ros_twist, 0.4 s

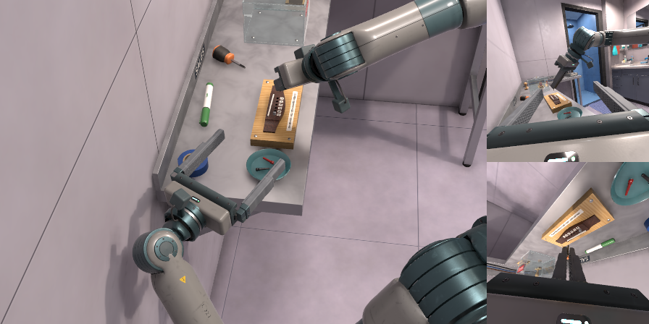R 723 152 90, 69 8 -72, -2 100 9, 6. L 542 318 123, 47 -88 8, -88 -47 0, 128. Camera -264 670 1014, 64 -27 -72, -43 -90 -4

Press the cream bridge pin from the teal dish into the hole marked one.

right_twist: {linear: {x: 0.010, y: -0.005, z: -0.042}, angular: {x: -0.05, y: -0.20, z: 0.11}}
right_gripper: {position: 0.000}
left_twist: {linear: {x: 0.000, y: 0.000, z: 0.000}, angular: {x: 0.00, y: 0.00, z: 0.00}}
left_gripper: {position: 0.128}
